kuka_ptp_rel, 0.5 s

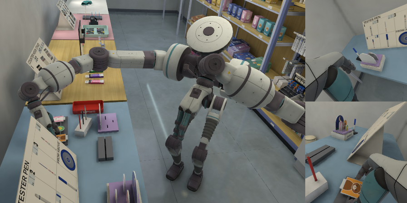R joints -47 130 72 47 144 -77 -51, 871 -469 38, -28 25 -93, 68 73 0, 41, tips 21 16 153, 21 101 155, 9 54 93. L joints 138 45 -70 112 74 -98 62, 724 134 290, 0 0 -100, -100 0 0, 119, tips 22 14 152, 30 -130 154, 6 -130 154. Torso joints 279. Base. Camera 1471 360 887, -75 -38 -55, -50 86 8

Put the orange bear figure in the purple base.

R: PTP_REL {A1 -0.35, A2 1.17, A3 0.16, A4 -1.88, A5 0.28, A6 -0.58, A7 -0.40}
R: GRIP(41.2)
